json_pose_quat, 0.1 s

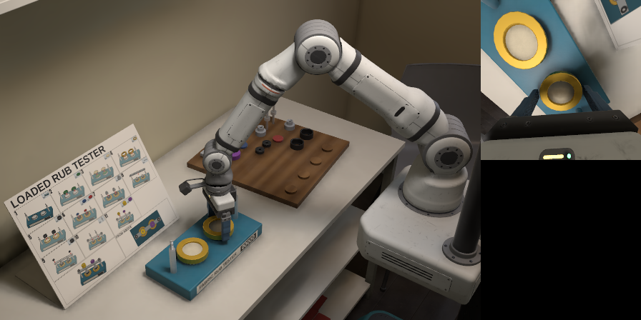R 509 301 67, 0 0 -100, 86 -51 0, 89. Base. Camera -286 1307 1203, 47 -66 -58, -81 -59 1
{"arm": {"position": [0.509, 0.301, 0.067], "rotation": [0.000, -0.869, -0.495, -0.001], "gripper": 0.089}, "base": [0.000, 0.000, 0.000]}

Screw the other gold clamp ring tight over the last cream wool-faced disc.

{"arm": {"rotation": [-0.003, -0.720, -0.694, -0.002]}}
